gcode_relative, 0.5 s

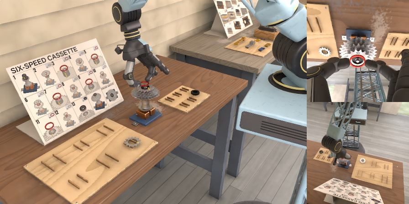R 589 50 149, -26 4 -96, -15 -99 0, 35, tips 0 -31 158, 30 114 166, 0 27 160, -30 118 163. Camera 19 995 693, 42 -76 -50, -87 -49 0

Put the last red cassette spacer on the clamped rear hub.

G91 G1 X1.0 Y-0.4 Z-3.3 A0.0 B0.0 C0.0 S31.0
